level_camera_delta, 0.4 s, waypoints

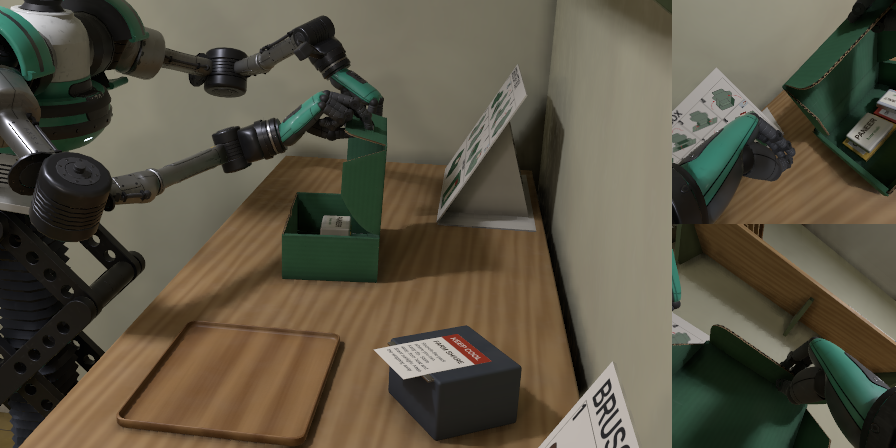R 53 299 1391, 95 31 -3, 31 -95 1, 0, tips 14 43 123, 22 55 125, 1 54 124, -10 43 56, -22 41 51. L 52 369 1599, -2 100 -5, -94 0 34, 0, tips 15 -42 123, 24 -50 126, 6 -49 125, -10 -42 61, -22 -40 55. Base. Camera 533, 1 32 95, 100 -2 0

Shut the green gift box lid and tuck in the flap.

R504523502499498464500t505526487i498484493m504485492r500501500l500500500 L501501500500500500500t499498499i500502500m500501499r500500500l501500499 B500500500
